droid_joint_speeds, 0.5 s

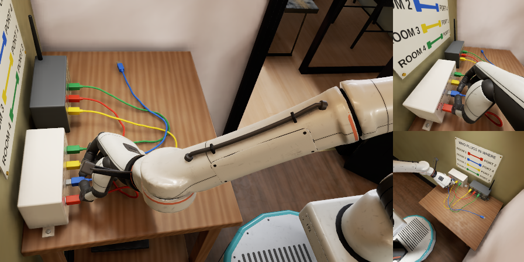R joints 6 23 104 -75 45 135, 732 -193 49, 55 -1 -83, -8 -100 -4, 1, tips 23 50 154, 26 80 158, 9 64 89, -15 61 79, -31 59 72. Torso joints 374. Base. Camera 673 212 717, -25 -60 -76, -96 21 16

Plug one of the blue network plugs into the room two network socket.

[-0.01, 0.05, -0.08, 0.03, 0.03, -0.04, 1.00, 0.000, 0.000, 0.000, 0.000, 0.000, 0.000, 0.000, 0.000, 0.000, 0.000, 0.000, 0.000, 0.000, 0.000, 0.000, 0.000, 0.000, 0.000, 0.000]
